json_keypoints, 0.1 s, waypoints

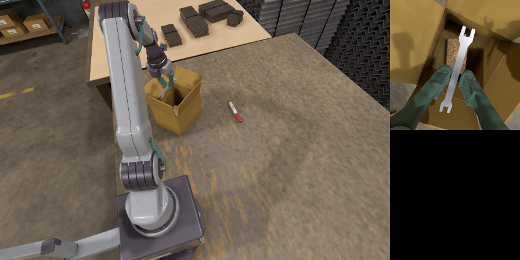R 471 -125 207, 11 -10 -99, -65 -76 1, 14. Camera -170 -102 741, 58 -10 -81, -28 -96 -9
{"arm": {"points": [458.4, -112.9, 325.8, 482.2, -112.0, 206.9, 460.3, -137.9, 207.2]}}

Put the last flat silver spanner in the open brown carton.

{"arm": {"points": [457.0, -114.1, 253.6, 480.1, -115.1, 134.9, 460.8, -137.3, 135.0]}}
